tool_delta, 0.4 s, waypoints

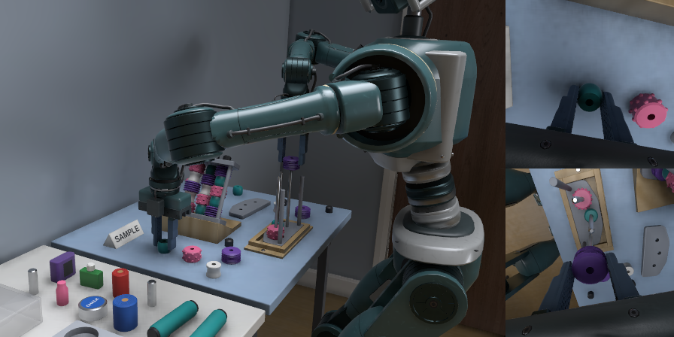R 108 312 1191, 0 100 0, -90 0 43, 41. L -179 487 1062, -1 100 0, 90 1 -44, 29. Base. Camera 510, 1 28 96, 100 -4 0

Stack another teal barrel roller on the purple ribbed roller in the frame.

R500501538500500500487 L500500500500500500487 B500500500
